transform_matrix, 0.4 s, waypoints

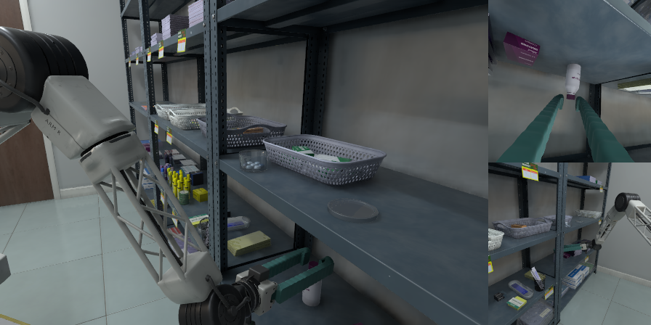R 1132 431 141, 37 90 -24, -93 38 0, 43. Camera 1171 -335 644, -30 91 -27, 95 32 1
matrix: -0.089 -0.927 0.365 1.132 -0.222 0.376 0.900 0.431 -0.971 -0.001 -0.239 0.141; gripper: 0.043

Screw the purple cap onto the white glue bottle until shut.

matrix: 0.021 -0.993 -0.113 1.135 -0.214 -0.115 0.970 0.427 -0.977 0.004 -0.215 0.138
